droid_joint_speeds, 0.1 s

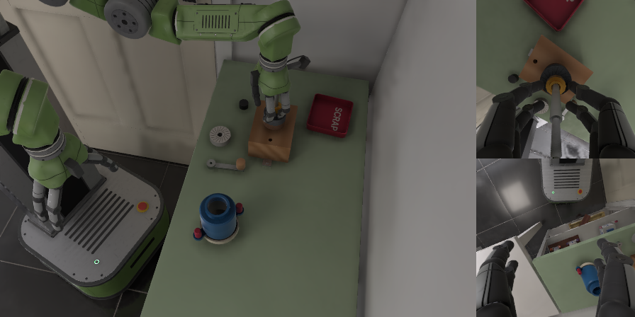R joints -17 -47 91 75 105 165 32, 373 -109 236, 0 0 -100, 0 100 0, 126, tips 18 -74 147, 18 74 147, -18 74 147, -18 -74 147. L joints 16 2 58 42 135 127 -99, 540 329 139, 0 0 -100, 79 -61 0, 36, tips 19 26 147, 18 -26 147, -18 -26 146, -18 25 146. Torso joints 748. Base. Camera 824 -256 918, -29 45 -84, 85 53 0

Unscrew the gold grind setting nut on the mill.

[0.00, 0.00, 0.00, 0.00, 0.00, 0.00, 0.00, 0.00, 0.000, 0.000, 0.000, 0.000, 0.000, 0.000, 0.000, 0.000, 0.000, 0.000, 0.000, 0.000, 0.07, -0.12, 0.30, -0.29, 0.12, -0.21, -2.24, 0.71, 0.000, 0.000, 0.000, 0.000, 0.000, 0.000, 0.000, 0.000, 0.000, 0.000, 0.000, 0.000, 0.000, 0.000, 0.000, 0.00]
